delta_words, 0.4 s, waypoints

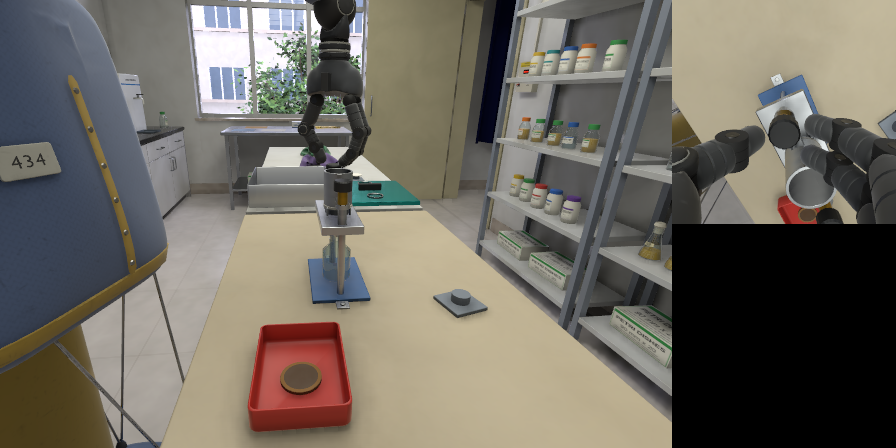R -3 118 735, 1 100 -1, 93 -1 -36, 33, tips 0 -29 176, 15 27 178, -15 27 178. Base. Camera 368, 1 34 94, 100 -2 0

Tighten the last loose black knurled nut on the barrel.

R right 1 up 1 near 1 ccw 19t500500500i500499500m500500500 B500500500
